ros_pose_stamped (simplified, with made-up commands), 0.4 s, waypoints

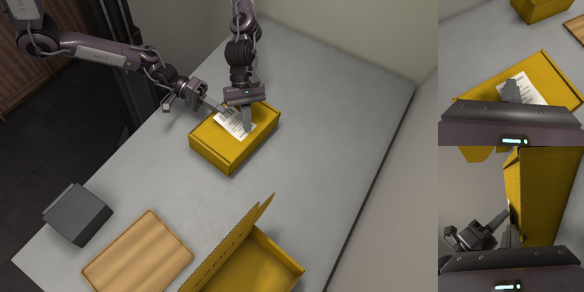R 414 -8 89, 97 18 -17, -17 0 -99, 0. L 508 -2 91, 50 -37 -79, -59 -81 0, 0. Base. Camera 760 -434 834, -32 38 -87, 76 65 1
right_pose: {position: {x: 0.4137, y: -0.0078, z: 0.0888}, orientation: {x: -0.580, y: 0.497, z: -0.403, w: 0.504}}
right_gripper: {position: 0.0000}
left_pose: {position: {x: 0.5076, y: -0.0018, z: 0.0909}, orientation: {x: 0.899, y: -0.292, z: 0.311, w: 0.102}}
left_gripper: {position: 0.0000}
base: {forward: 0.0000, left: 0.0000, turn_left: 0.000}

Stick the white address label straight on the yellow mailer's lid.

right_pose: {position: {x: 0.4132, y: -0.0073, z: 0.0920}, orientation: {x: -0.581, y: 0.497, z: -0.402, w: 0.503}}
right_gripper: {position: 0.0140}
left_pose: {position: {x: 0.5072, y: -0.0011, z: 0.0880}, orientation: {x: 0.899, y: -0.293, z: 0.309, w: 0.102}}
